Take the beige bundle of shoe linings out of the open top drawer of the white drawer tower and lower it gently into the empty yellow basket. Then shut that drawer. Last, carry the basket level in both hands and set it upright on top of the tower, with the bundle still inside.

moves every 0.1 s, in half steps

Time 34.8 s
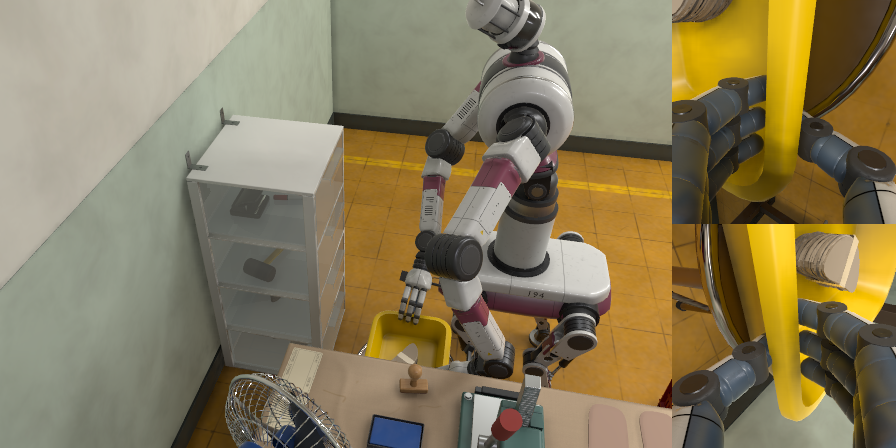C539 R552838561471560425487420441006t500491645i523512647m500515647r477518647e584754666 L567840497448583520582555481006t500507644i523488647m500483646r477481646e564721499

Rt500512493i500491496m500491496r500492497 Lt500473482i500519492m500516494r500516494
Rt500522486i500485493m500485494r500486495 Lt500476483i500519491
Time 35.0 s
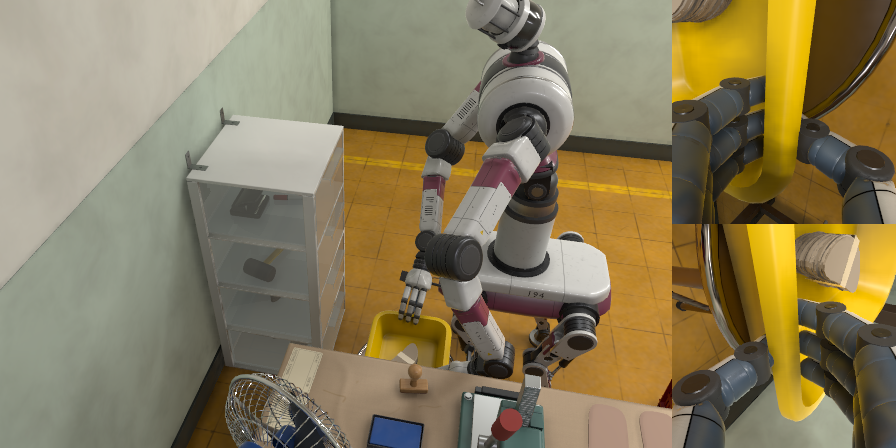C539 R552838561471560425487420441003t500493644i523511647m500513647r477516646e584754666 L567840497448583520582555482000t500504642i523488646m500488644r477485645e564721499

Rt500527481i500482491m500482492r500483493 Li500520491r500513495
Rt500525483r500485494 Lt500477484
Rr500485494 Lt500477485
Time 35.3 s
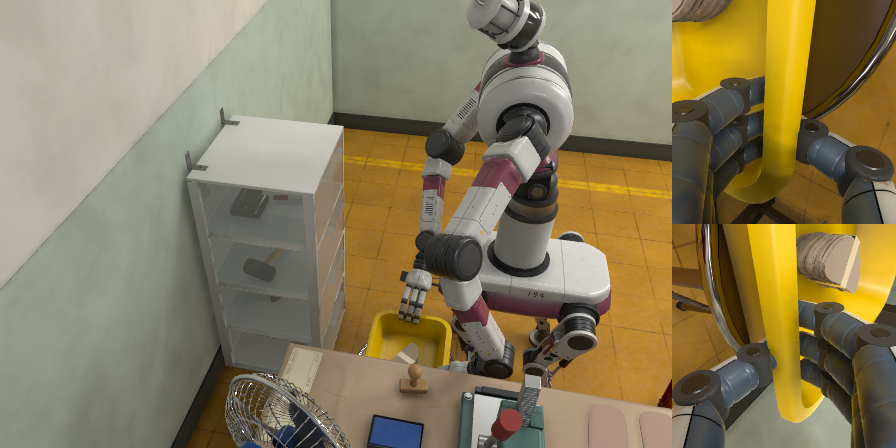C539 R552838561471560425487420441000t500495642i523509646m500512646r477514646e584754665 L567840497448583520582555482000t500503642i523488646m500488644r477485645e564721499

Ri500482492 L500500498m500512495e490506510
Le481514521
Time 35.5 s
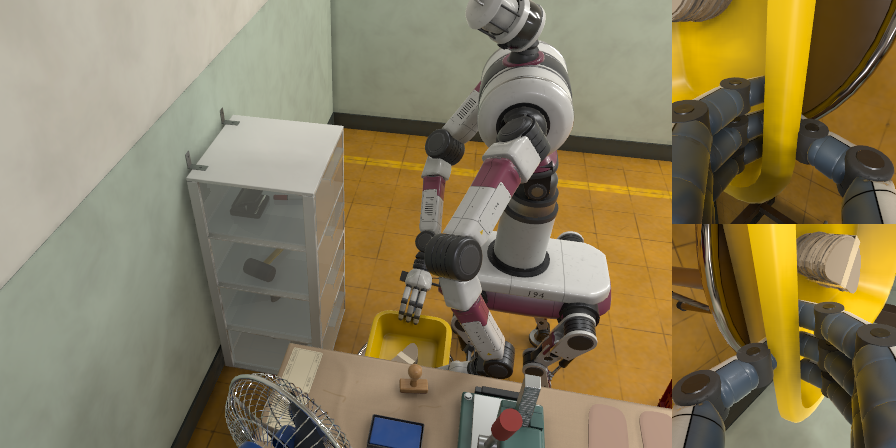C539 R552838561471560425487420441000t500495642i523509646m500512646r477514646e584754665 L567840497448583520582555482000t500503642i523488646m500488644r477485645e563721500

R500496502t500524484 L500498498e476514526
R500482502 L500484498500500500500e481496514
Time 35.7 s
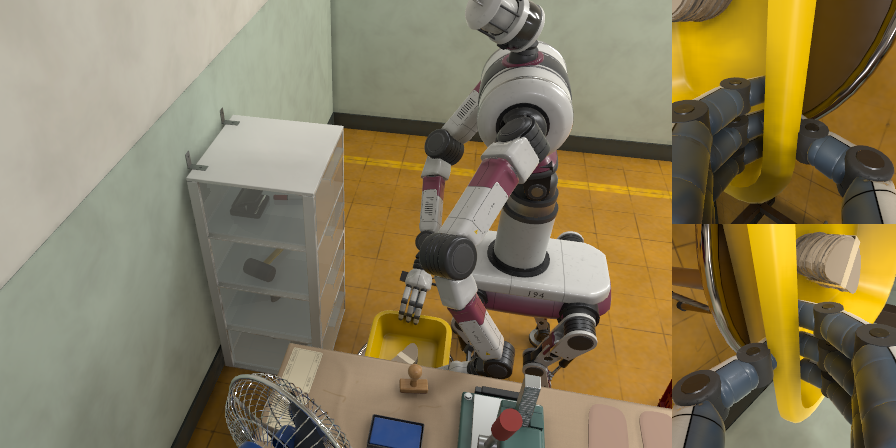C539 R552837561471560426487420441000t500495642i523509646m500512646r477514646e584754666 L566840497448583520582555482000t500503642i523488646m500488644r477485645e561723502

R498466502 L500466498
R493448503 L496448501
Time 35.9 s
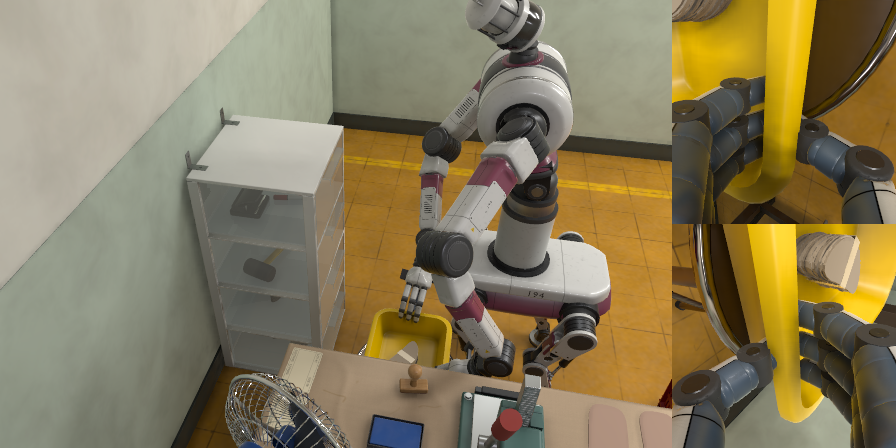C539 R552834561471560426487420441000t500495642i523509646m500512646r477514646e581752667 L566837497449583520582555482000t500503642i523488646m500488644r477485645e559721502

R489436506 L491436502
R475424511 L478424508
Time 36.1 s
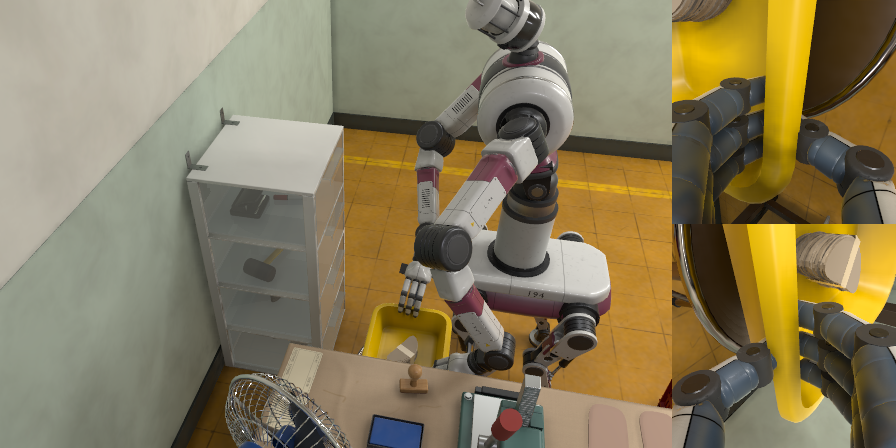C539 R551828561471560426487420441000t500495642i523509646m500512646r477514646e575747669 L565831497449584520582555482000t500503642i523488646m500488644r477485645e557714501

R460414514498498500500 L465416513500498500500
R447408520 L454412517
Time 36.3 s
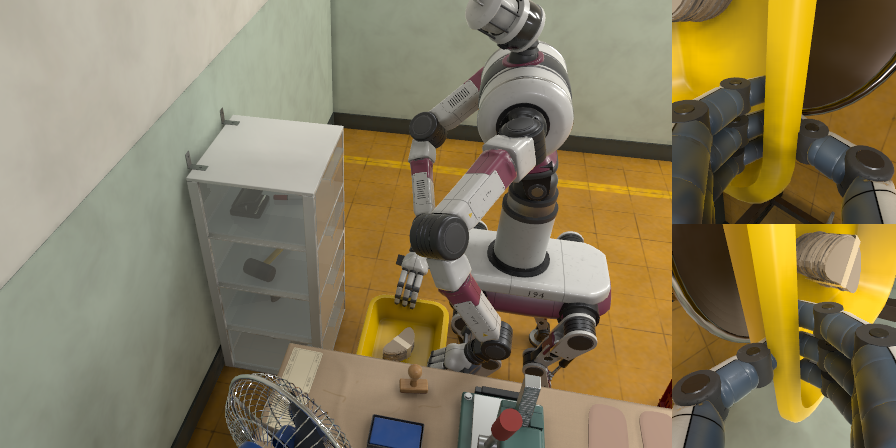C539 R547820562471560425487420441000t500495642i523509646m500512646r477514646e569740671 L562822498449584519582554482000t500503642i523489646m500488644r477485645e554705501

R439406520500496500500e441412527 L447408520
R436404522e448408524 L443406519500498502500t500478486i500520491
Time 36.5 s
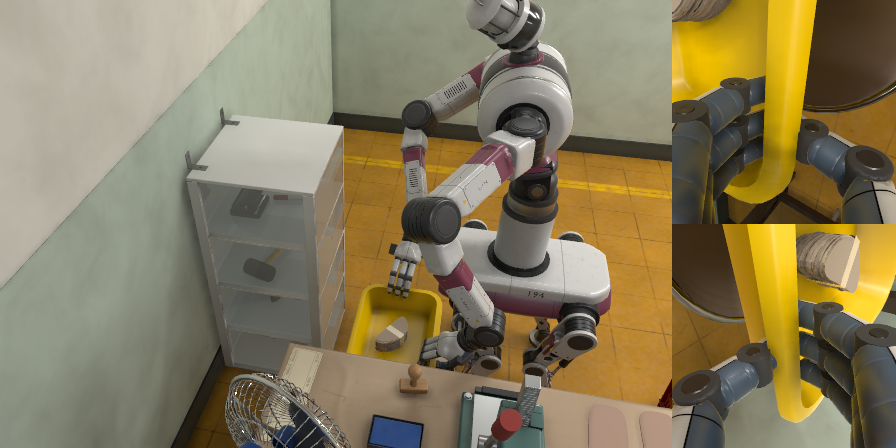C539 R541810564472560425487420441000t500495642i523509646m500512646r477514646e563731674 L557813500449584519582554483000t500503642i523488646m500488644r477485645e549696504

R434402521 L441404521
R434402521498498500500 L443404521500498502500
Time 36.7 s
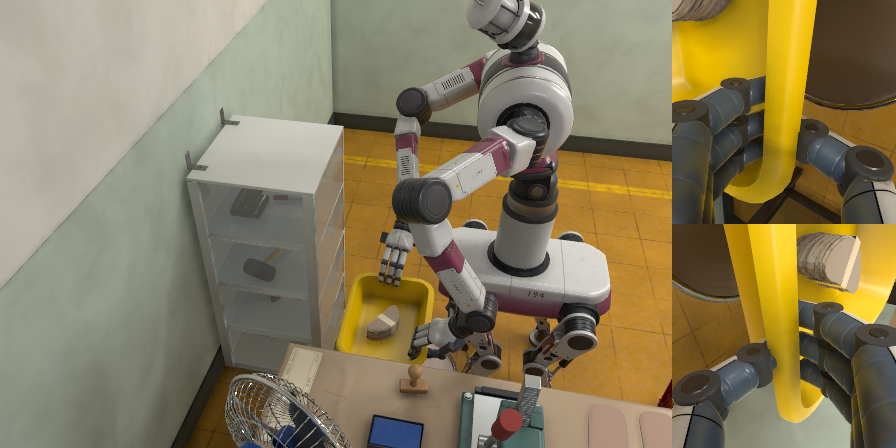C539 R535800566472560425488421441000t500495642i523509646m500512646r477514646e558721675 L551803503448584518582554483000t500503642i523489646m500488644r477485645e544686509

R436402522t500523485 L443404521500498500500
R436402522498496500500 L443406521500498500500
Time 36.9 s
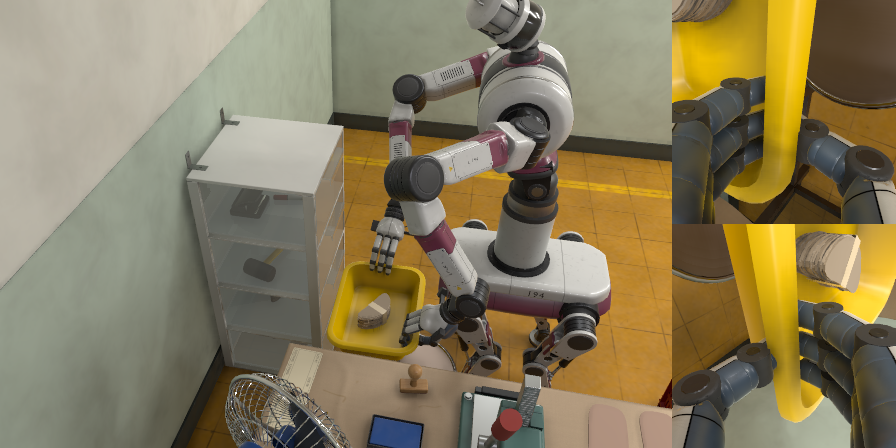C539 R528791568473560425488420441000t500495642i523509646m500512646r477514646e554710677 L545793505449584518583554484000t500503642i523489646m500488644r477485645e540677516

R436400524 L443404521500498502500
R436402522 L443404521500498502500
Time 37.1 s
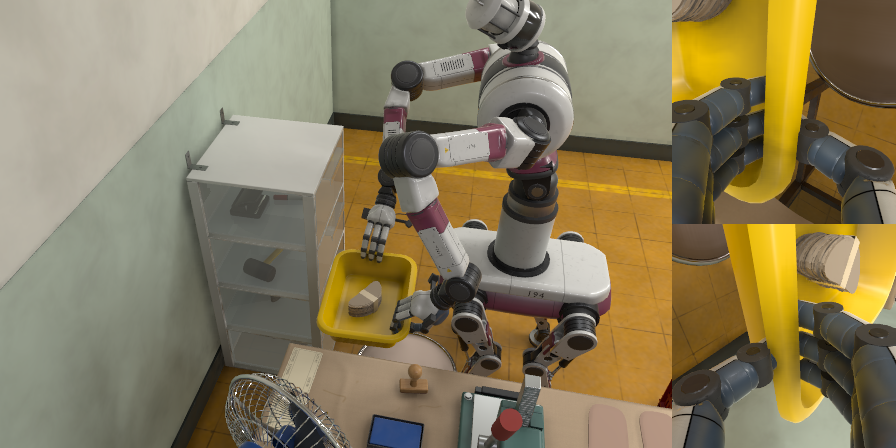C539 R522781570474560424488420441000t500495642i523509646m500512646r477514646e552700678 L539784507448584517583554485000t500503642i523489646m500488644r477485645e537667523

R436402522500498502500 L443404521
R436402522 L443406521500498500500
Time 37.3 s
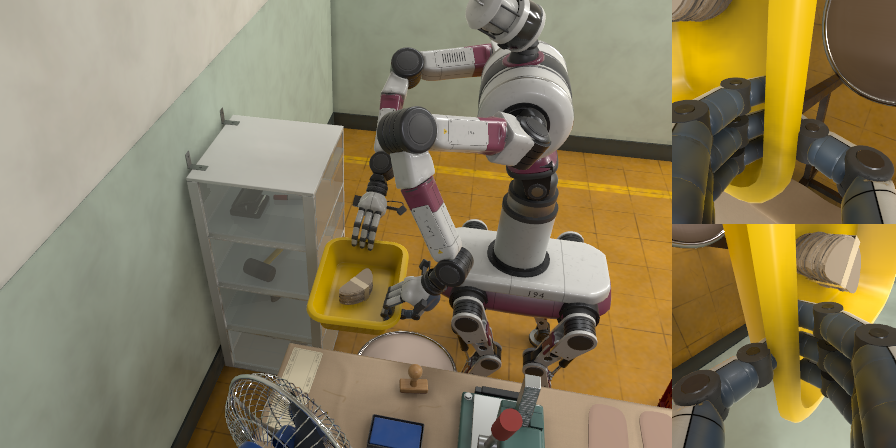C539 R515771573475560424489420441000t500495642i523509646m500512646r477514646e551690678 L533774509448584517583554485000t500503642i523489646m500488644r477485645e537657531

R436402524500498500500 L443406521
R436402526498498500500 L444404523500498500500
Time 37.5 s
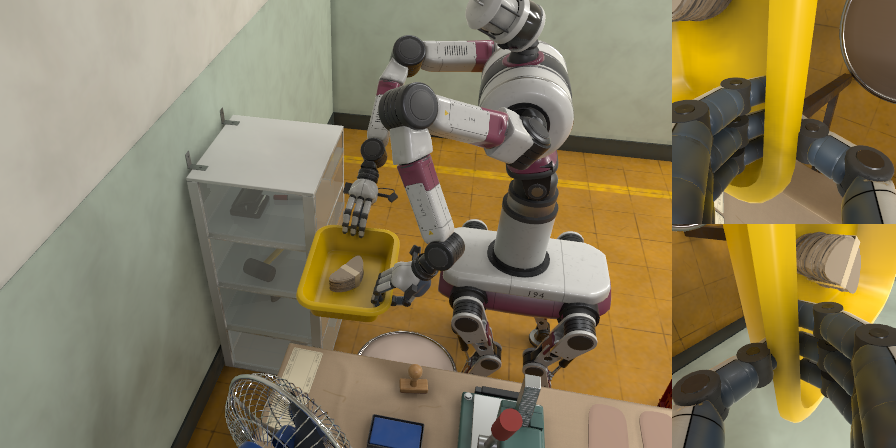C539 R509761575475560424489420440000t500495642i523509646m500512646r477514646e552680678 L527764511448584517583554486000t500503642i523489646m500488644r477485645e538648539

R437402528 L445404528
R440402535 L446404534
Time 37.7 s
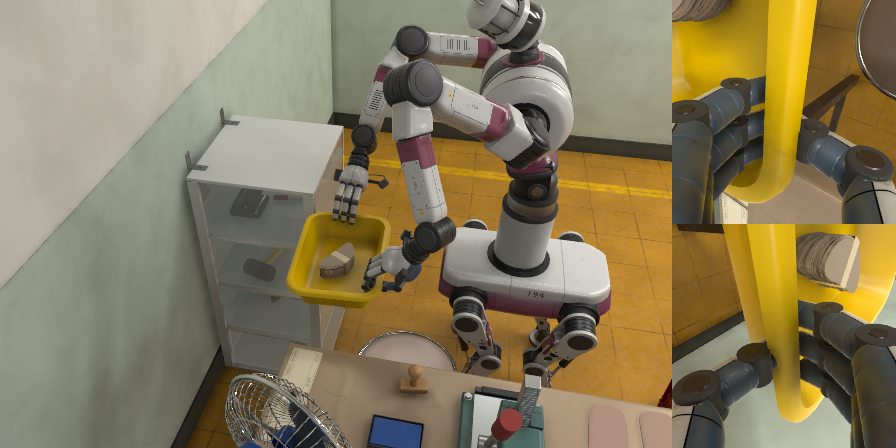C539 R503752577476560424490420441000t500495642i523509646m500512646r477514646e553673678 L521754514448584516583554487000t500503642i523489646m500488644r477485645e541640548

R443402541500498500500 L445406540500500502500
R447404548e518434512 L448408546
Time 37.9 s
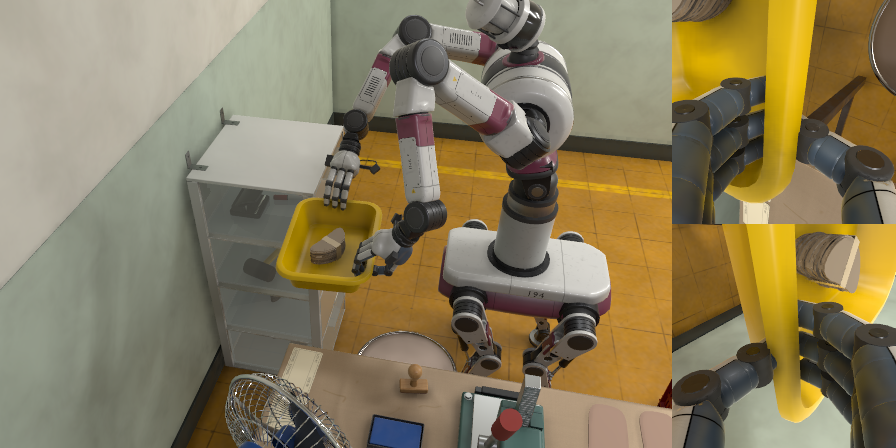C539 R497742581476560424490420440000t500495643i523509646m500512646r477514646e554666678 L516745518448584516583554487000t500503642i523489646m500488644r477485645e545633557

R450408555500500502500e519440518 L450410553
R454414564498502502500t500523486i500482490m500483492r500485493e519448528 L453414562500502500500
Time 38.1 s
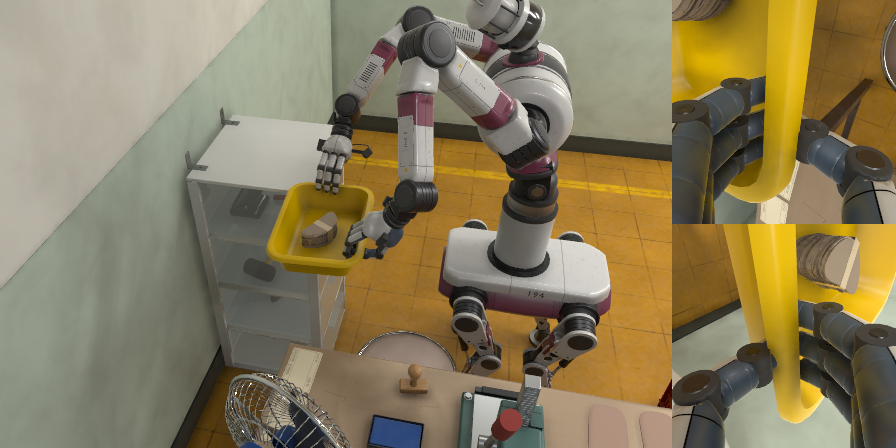C539 R492733586476560424490420440000t500495642i523509646m500512646r477514646e556660680 L510736523447584516583555487000t500503642i523489646m500488644r477485645e550627566

R457420573e517458534 L455422570t500479487i500521490m500512495r500513495
R460436586500502500500e515470546 L458440583500502500500
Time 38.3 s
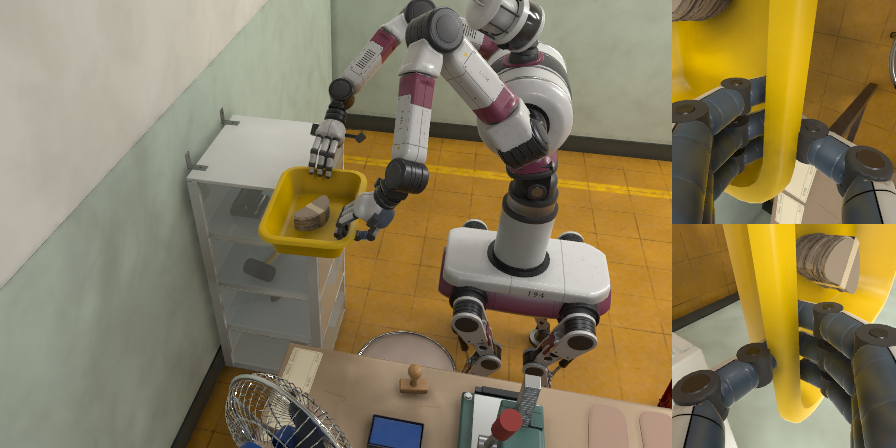C539 R487725594476560424490420441000t500495643i523509646m500512646r477514646e558655683 L506727530448584516583554486000t500504642i523489646m500488644r477485645e555624575

R464454597500502500500e513482556 L460458594500504500500
R470478608e510494563 L464478605e537496579
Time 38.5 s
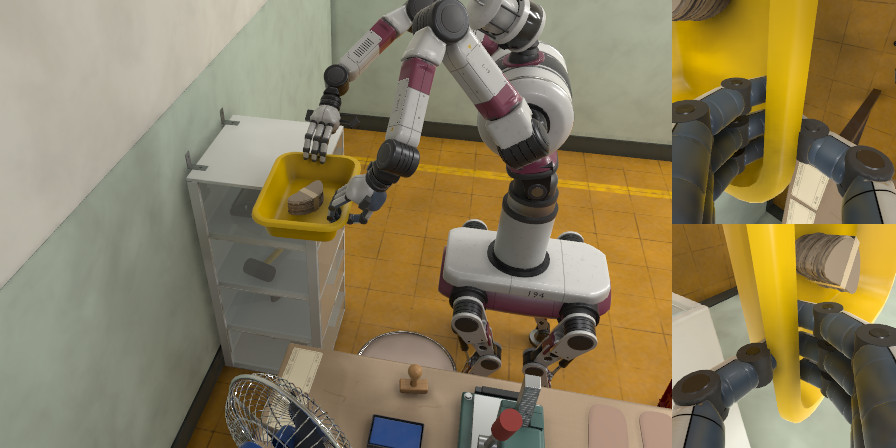C539 R484720603475560424489421440000t500495643i523509646m500512646r477514646e559653688 L502723540448584517583554486000t500504642i523489646m500488644r477485645e559623585

R473492613498502500500 L469494610e540494563
R477502614 L475502611500502500500e544486535
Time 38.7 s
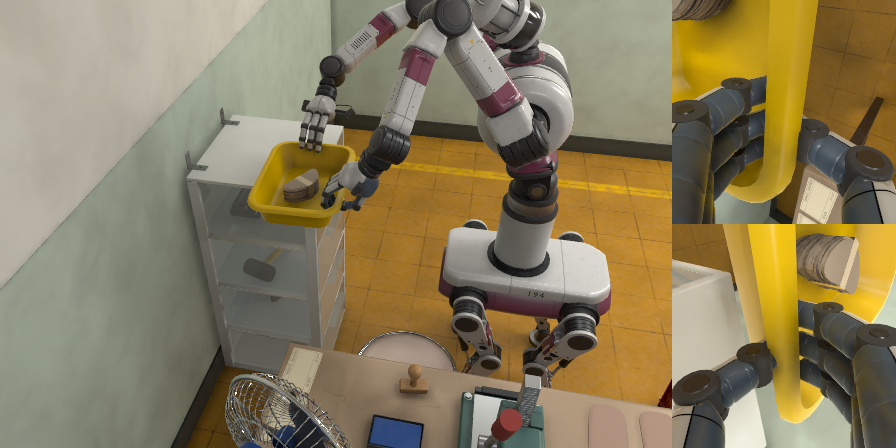C539 R481719615475560424489420441000t500495643i523509646m500512646r477514646e560653694 L498722551448584517583554485000t500504642i523489646m500488644r477485645e563622592

R477504614500504500500 L475504611500504500500e545474509
R477504614 L473504611e540472494
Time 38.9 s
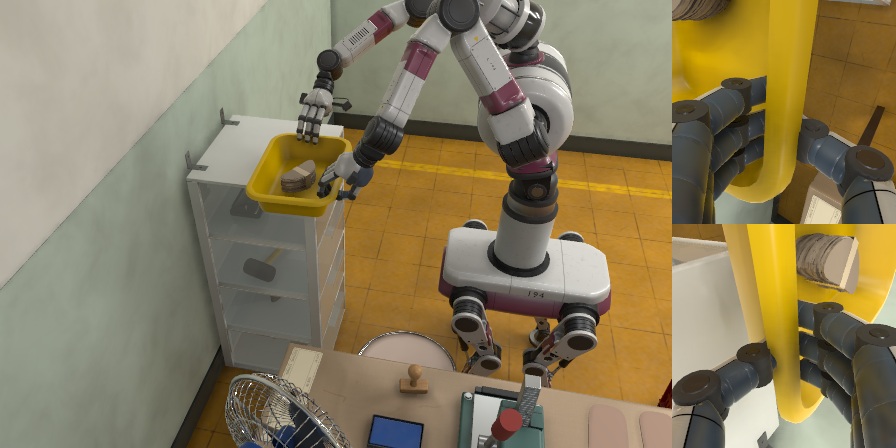C539 R479719626474560425488420440000t500495643i523509646m500512646r477514646e561654701 L495722562449584517583554485000t500504642i523489646m500488644r477485645e567620594

R479504614 L475504611e530476484
R479506614498502500500t500522487r500484493 L477504612500504500500e519482479
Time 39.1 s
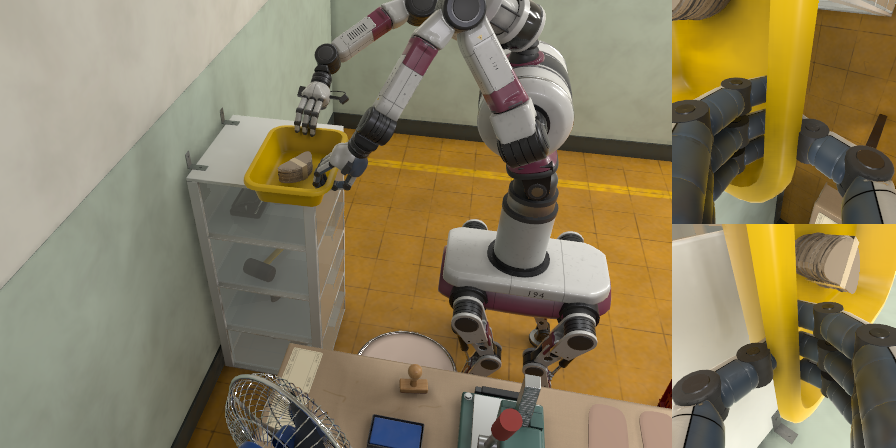C539 R476720638473560425488421440000t500495643i523509646m500512646r477514646e562655706 L493723574449584518583554484000t500504642i523489646m500488644r477485645e571618592

R477504614 L475504611e507486475
R477504614 L473504611502504502500e498496487
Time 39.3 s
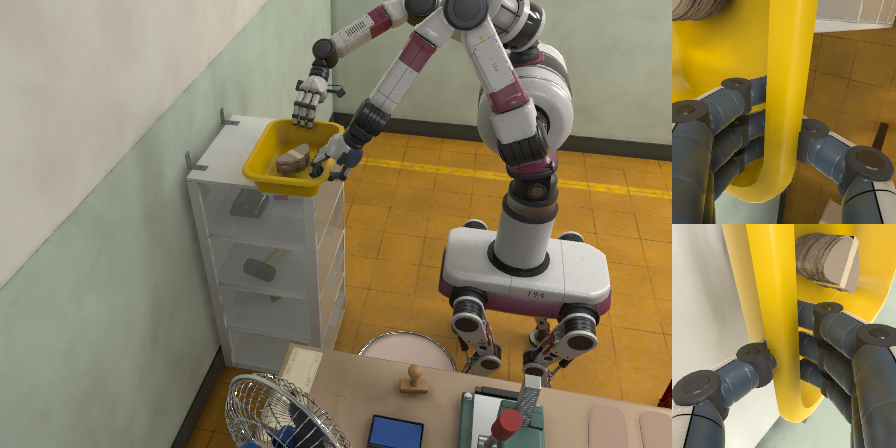C539 R474720649473560425487420441000t500495643i523509646m500512646r477514646e562658711 L490723585449584518583554483000t500504642i523489646m500488644r477485645e572616590

R477504614500502502500 L475504611e492504500
R480506606 L477504603500504500500e489512512
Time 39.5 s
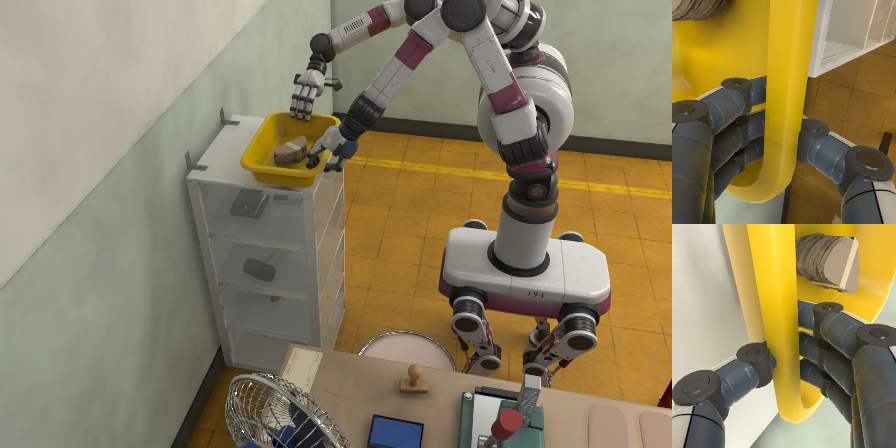C539 R472721661472560425487420441000t500495643i523509646m500512646r477514646e563661715 L487724596448584519582554483000t500504642i523489646m500488644r477485645e571617591

R483506592498502500500 L480504590e491516523
R488516569498502500500 L484514566e482516511
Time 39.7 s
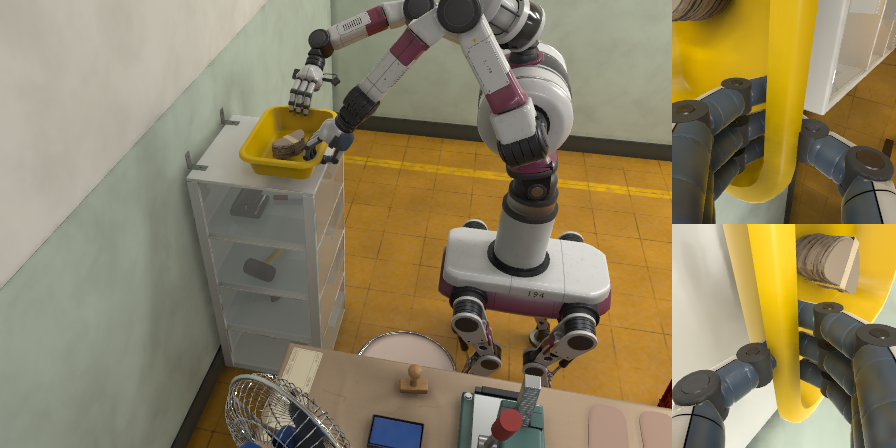C539 R470722670472560425487420441000t500495643i523509646m500512646r477514646e563664717 L485724606449584519582554482000t500504642i523489646m500488644r477485645e570619594

R488524547 L489524545
R493530523 L495530524
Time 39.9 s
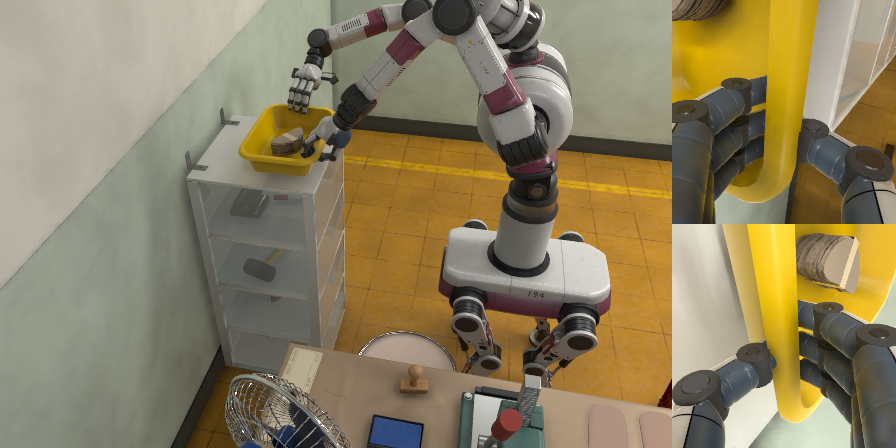C539 R469724675472560425487420441000t500495643i523509646m500512646r477514646e562668718 L484727611449584519582554482000t500504642i523489646m500488644r477485645e568620595

R498530510500502500500 L498532508
R500520502 L500520502
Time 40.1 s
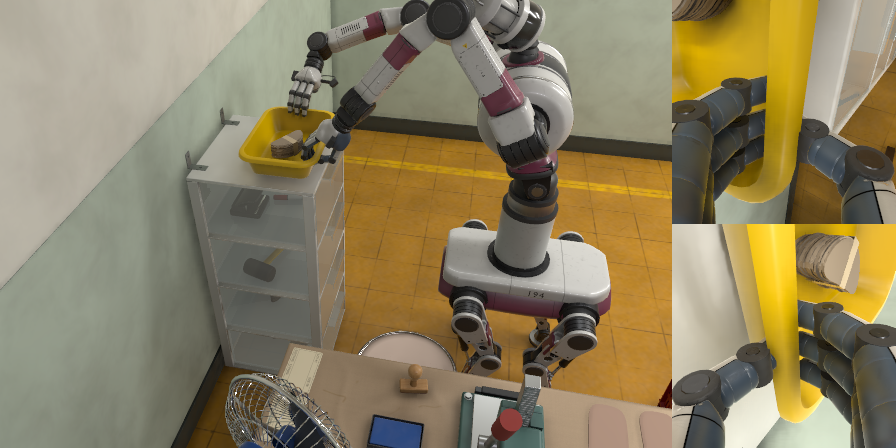C539 R469727677471560425487420441000t500495643i523509646m500512646r477514646e562670718 L483730612449584519582554482000t500504642i523489646m500488644r477485645e564621591

R500508500
L502500500t500480488m500512495
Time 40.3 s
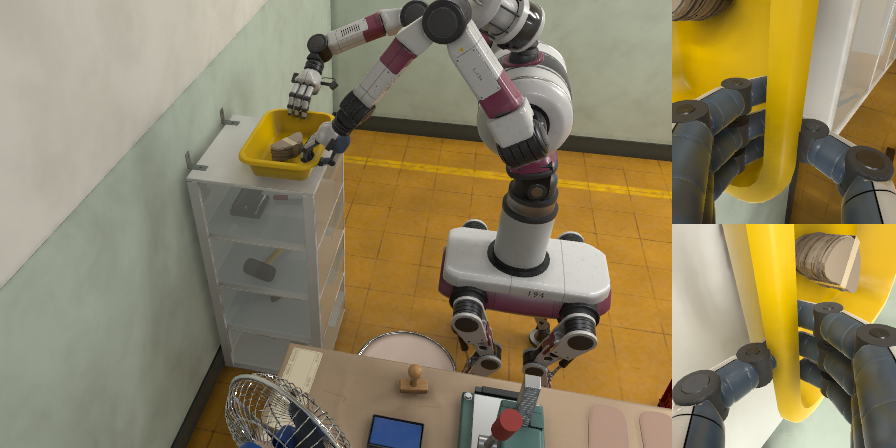C539 R469728677471560426486421441000t500495643i523509646m500512646r477514646e562670718 L483731612449584519582554482000t500504642i523489646m500488644r477485645e563621589

hold
hold
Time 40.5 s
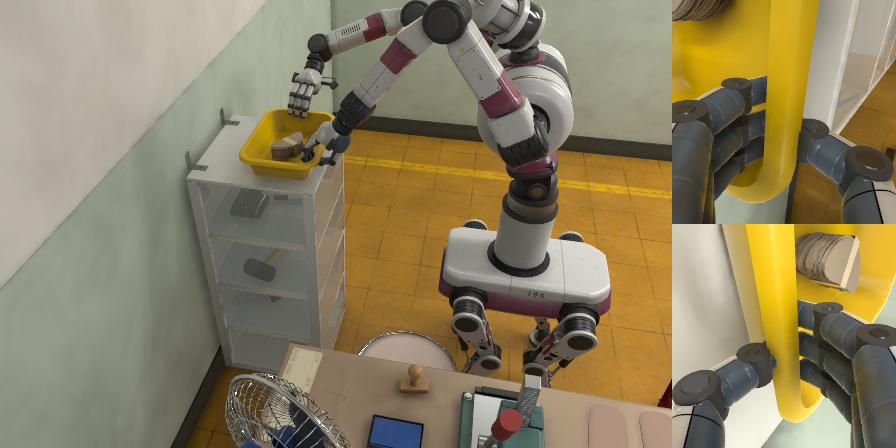C539 R469728677471560426486421441000t500495643i523509646m500512646r477514646e562670718 L483731612449584519582554482000t500504642i523489646m500489644r477485645e562621588

R500502500 L502502498
R500504500 L502506500
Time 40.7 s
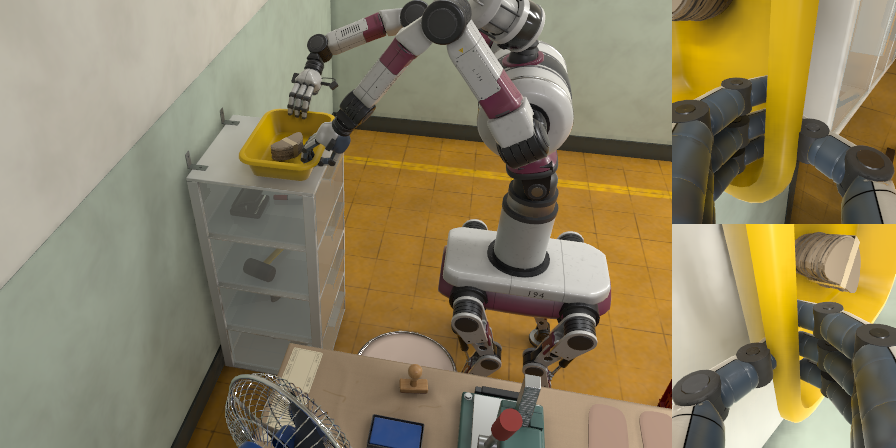C539 R469729677471560426486421441000t500495643i523509646m500512646r477514646e562670718 L483731612449584519582554482000t500504642i523489646m500489644r477485645e562621588

R500508500 L500510498
R498512500 L500512498
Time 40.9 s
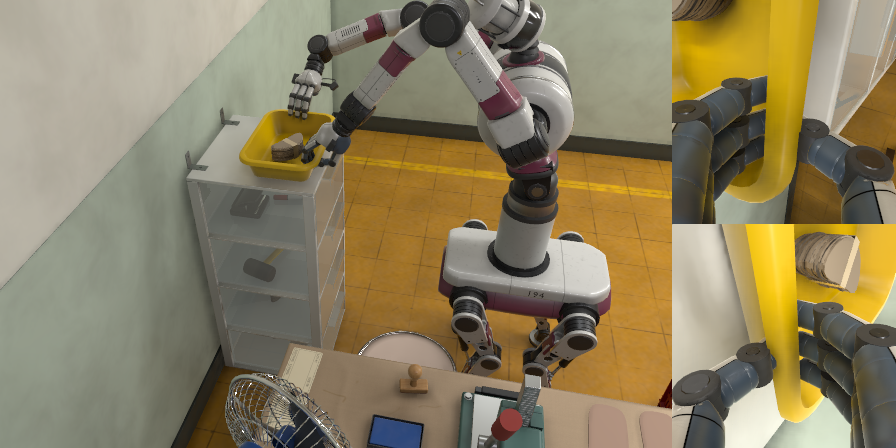C539 R469729677471560426486421441000t500495643i523509646m500512646r477514646e562671718 L483732612449584519582554482000t500504642i523489646m500489644r477485645e560622584

R500512500 L502512498
R500510500t500521488i500481490m500482492 L500510498e469512441
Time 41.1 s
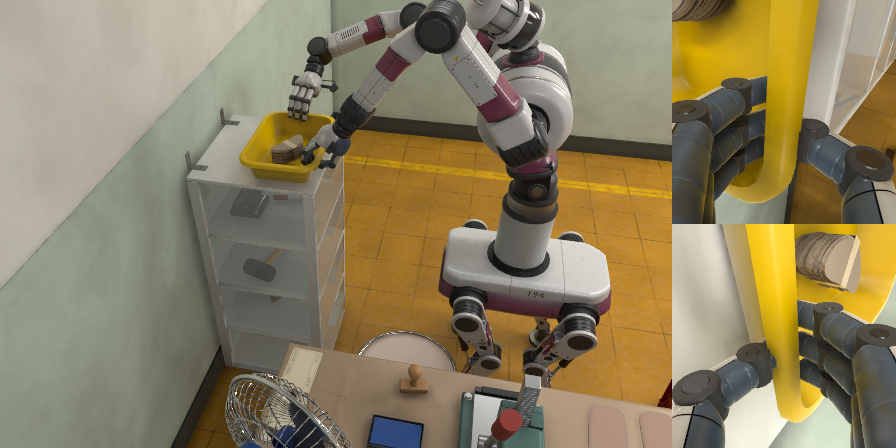C539 R469731677471560426486421441000t500495643i523509646m500512646r477514646e561672718 L483734612449584519582554482000t500504642i523489646m500489644r477485645e557622579

R500510500 L500512500e475512454
R500510500 L500512498e480512467
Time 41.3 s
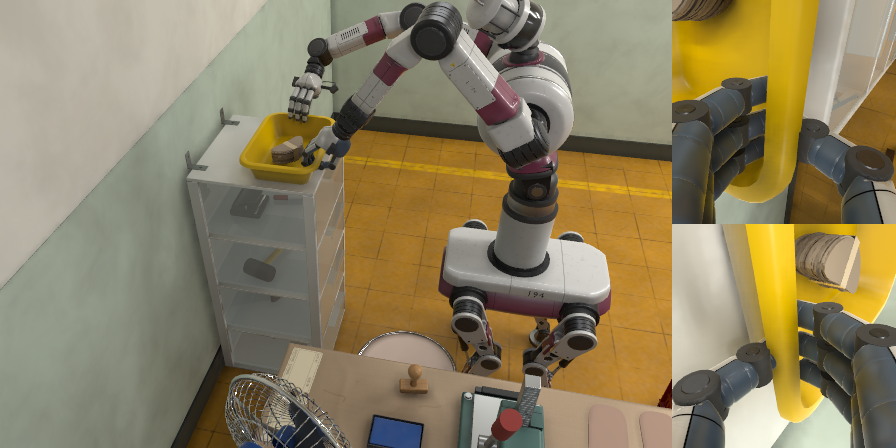C539 R469732677471560426486421441000t500494643i523509646m500511646r477514646e561673718 L483735612449584519582554482000t500504642i523489646m500489644r477485645e554624574

R500512500 L500512500e484510476
R500500500 L500500500e501500504
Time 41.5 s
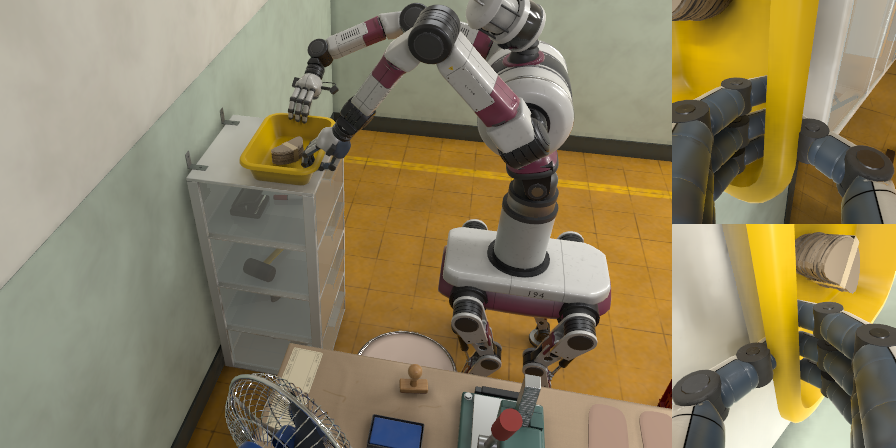C539 R469732677471560426487420441000t500495643i523509646m500511646r477514646e561673718 L483735612449583520582555482000t500504642i523489646m500488644r477485645e553625572

Le505498507
hold
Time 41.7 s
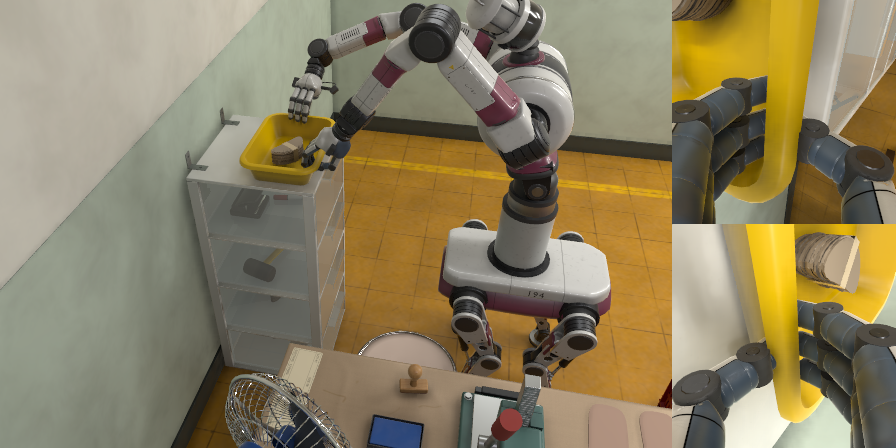C539 R469732677471560426486420441000t500495643i523509646m500511646r477514646e561673718 L483735612449584519582554482000t500504642i523489646m500489644r477485645e554624573

hold
hold
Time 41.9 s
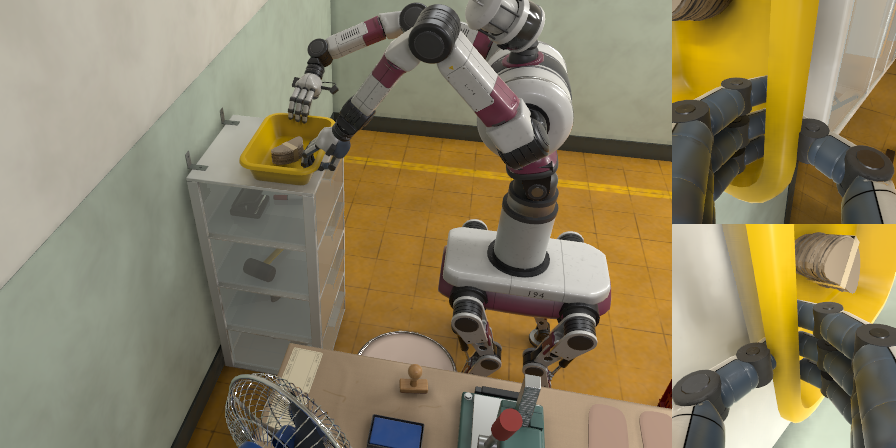C539 R469732677471560426486421441000t500494643i523509646m500511646r477514646e561673718 L483735612449584520582554482000t500504642i523489646m500489644r477485645e554624573

hold
Rt500515492i500486493m500487494r500488495 Lt500486493i500515493m500509496r500510496
Rt500504498i500496499m500496499r500496499 Lt500496498i500505498m500503499r500503499
Rt500499500i500501500m500501500r500501500 Lt500501500i500499500m500499500r500499500
Rt500498500i500502500m500502500r500502500 Lt500502500i500498500m500498500r500498500
Rt500497500i500503500m500503500r500503500 Lt500503500i500497500m500497500r500497500
Rt500495500i500504499m500504499r500504499 Lt500505500i500496500m500496500r500496500
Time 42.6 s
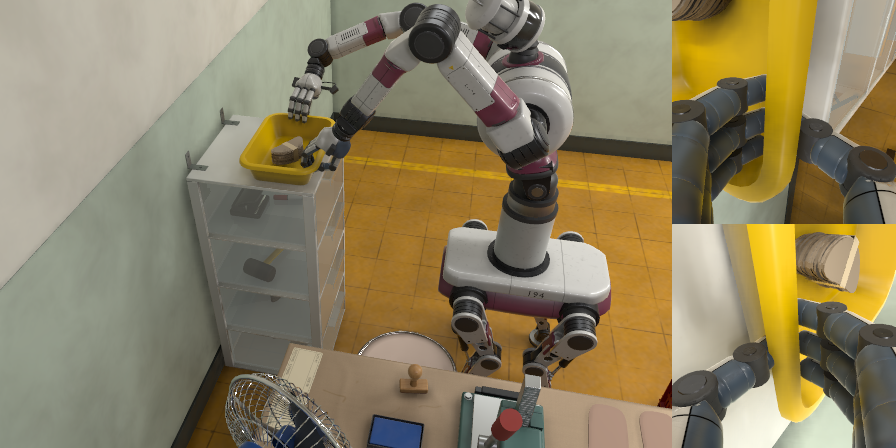C539 R469732677471560426486420441004t500492643i523512647m500514647r477517646e561673719 L483735612449584519582554482003t500506643i523486647m500486645r477482645e554624573

Rt500481501i500514499m500513500r500514500 Lt500521501i500488500m500486501r500486501
Rt500478501i500516500m500515500r500516500 Lt500522502i500486500m500484502r500485501
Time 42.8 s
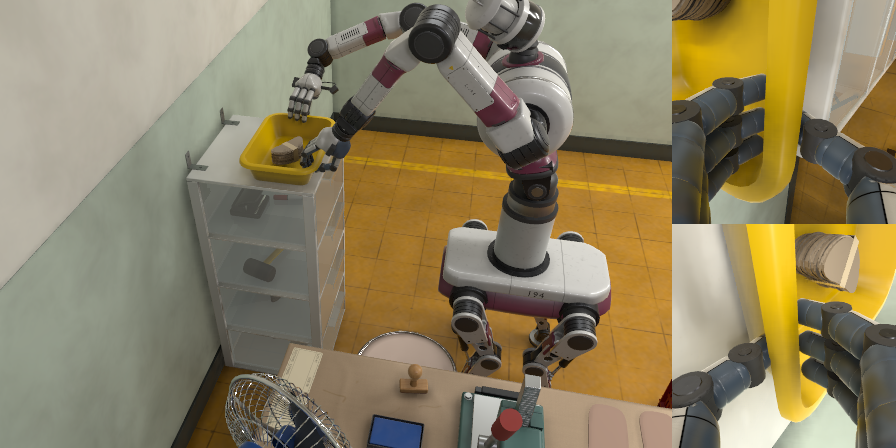C539 R469732677471560425486420441014t500487643i523516646m500518646r477521646e561673719 L483735612449584519582554482013t500512643i523482647m500481645r477478646e554624573

R500500500t500483501m500511500r500510500 Lm500489501r500490501
Rm500505500r500502500 Lt500510501m500496501r500498501
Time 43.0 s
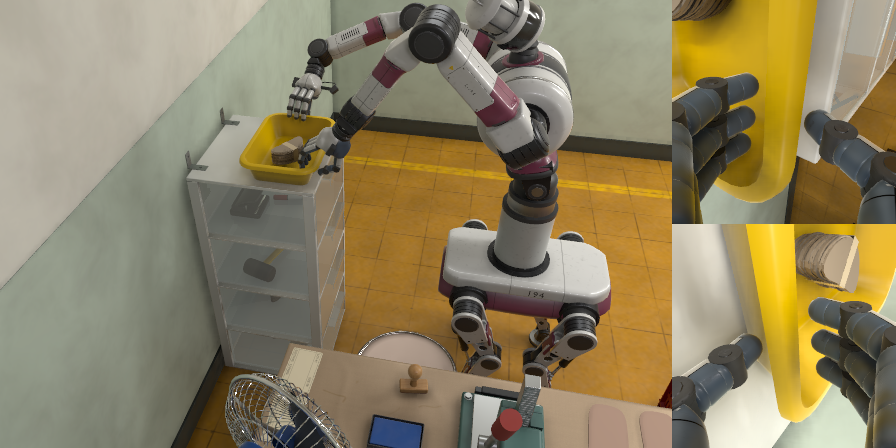C539 R469732677471560425486420441036t500474644i523526646m500528646r477531646e561673719 L483735612449584519582554482036t500525645i523473647m500472646r477469646e554624573

Lr500502500
Lt500503500r500503500
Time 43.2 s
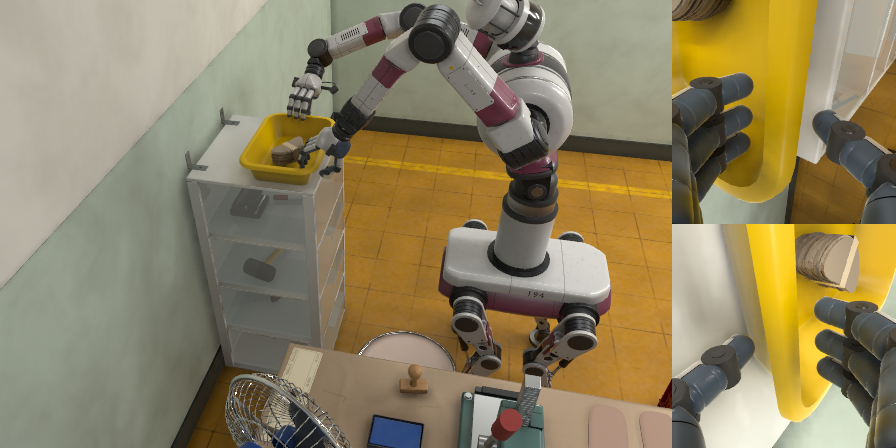C539 R469732677471560425486420441041t500470644i523528646m500529646r477530646e561673719 L483735612449584519582554482041t500529645i523471647m500471647r477470647e554624573

R502498502 L502496498
R505490513 L511484496
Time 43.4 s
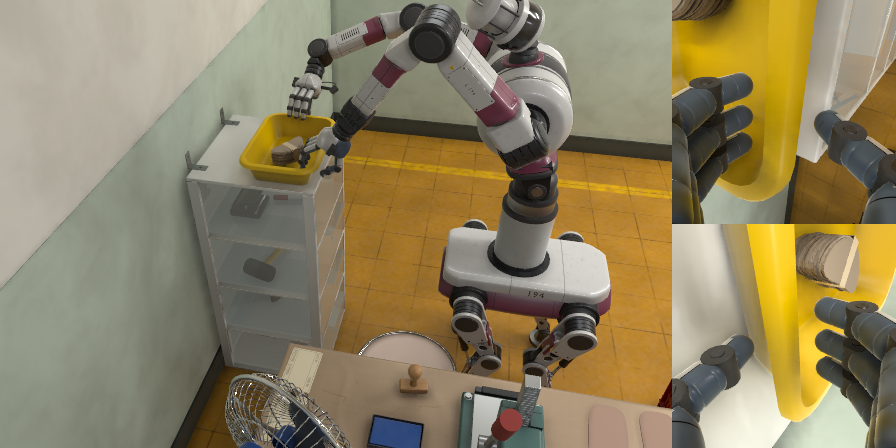C539 R469732677471560425486420441041t500470644i523528646m500529646r477530646e561673719 L484735612449584520582554482041t500530645i523471647m500471647r477471647e554624573

R511480525 L520470494
R520470531 L529458490
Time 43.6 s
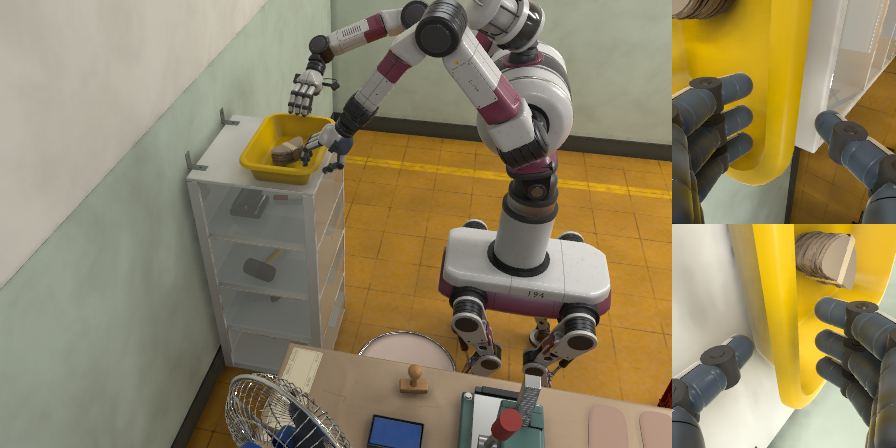C539 R470729680471560425486420441041t500470644i523528646m500529646r477530646e563671720 L486731611449584520582555482042t500531645i523471647m500471647r477471647e557621574

R533462529 L540454486e546462477
R550454527 L553448478e539464418
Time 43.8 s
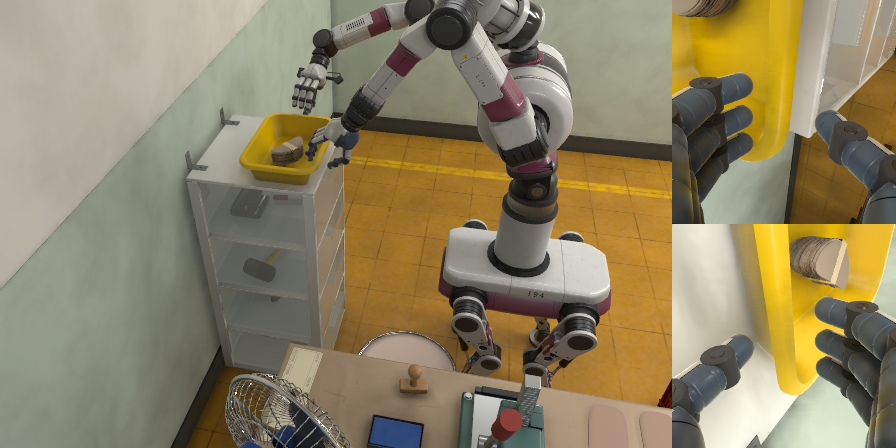C539 R474725683471560425486420441041t500470644i523528646m500529646r477530646e565667724 L490726610448583519582555482042t500531645i523471647m500471647r477471647e563617573

R563446521 L567444471e522484351
R570444518 L573444472e503518305
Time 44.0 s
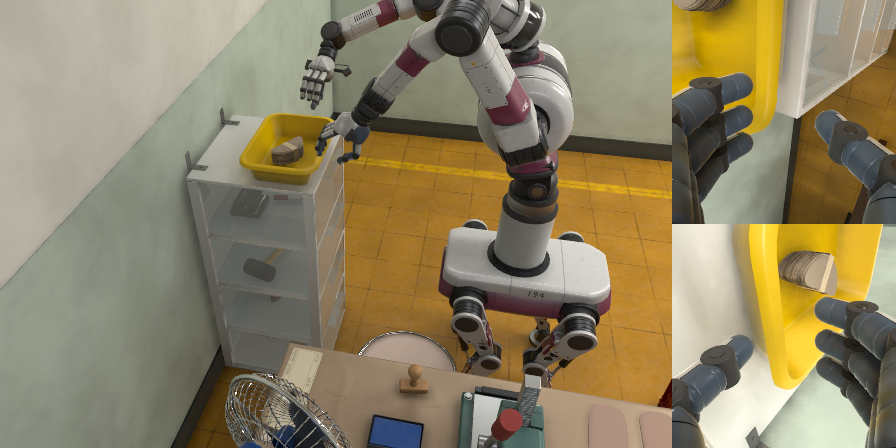C539 R481719685470560426487420441041t500470644i523528646m500529646r477530646e571660729 L498720607448583520582555482042t500531645i523471647m500471647r477471647e566615559

R565446520 L567444473e493550303
R554456515 L554452476e496556350
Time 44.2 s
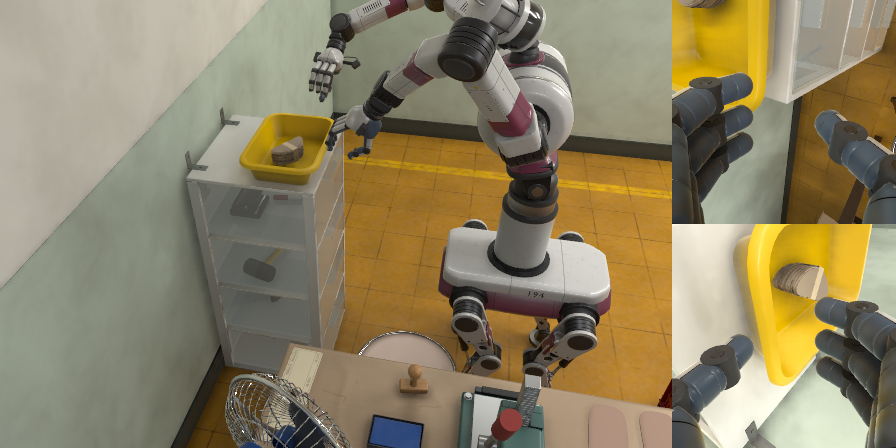C539 R487714687470560426487420441041t500470644i523528646m500529646r477530646e578654733 L505714604448583520582555482042t500531645i523471647m500471647r477471647e565619539

R542466513 L540462484e500546402
R525480509 L522480492e500524451
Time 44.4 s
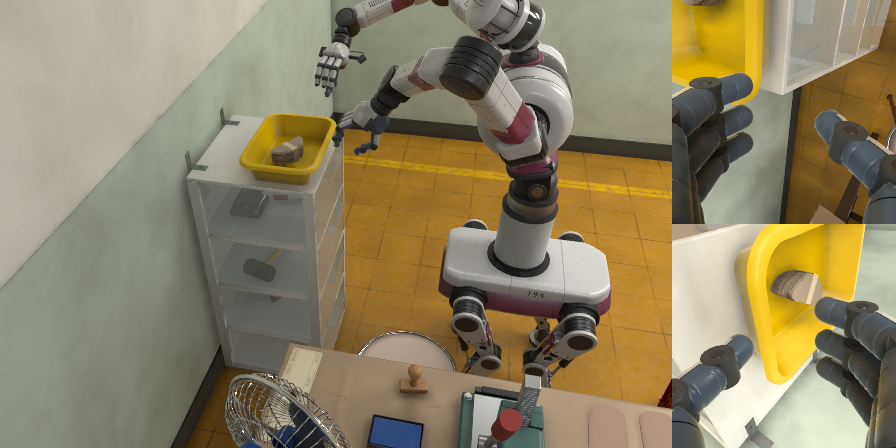C539 R491712688470560426487420441041t500470644i523528646m500529646r477530646e583650736 L508711603448583520582555482042t500531645i523471647m500471647r477471647e566624528

L507494495e499510484
L500500500
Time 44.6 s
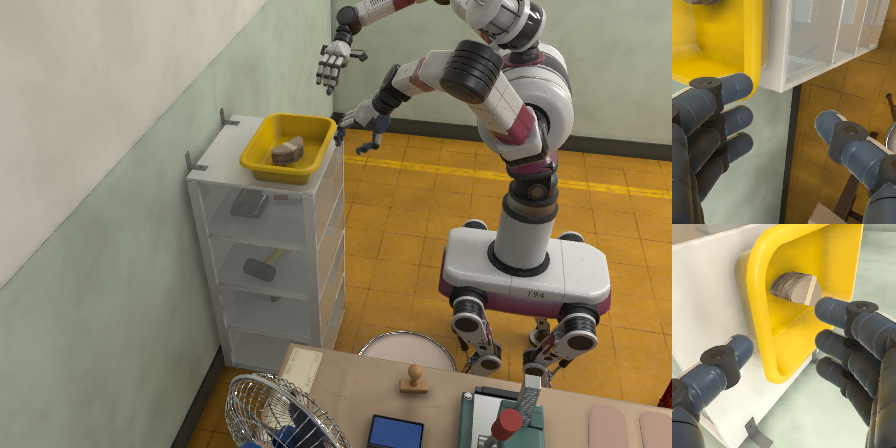C539 R492711689471560425487420441041t500470644i523528646m500529646r477530646e584649736 L509710602449584520582555482042t500531645i523471647m500471647r477471647e566625526

hold
hold
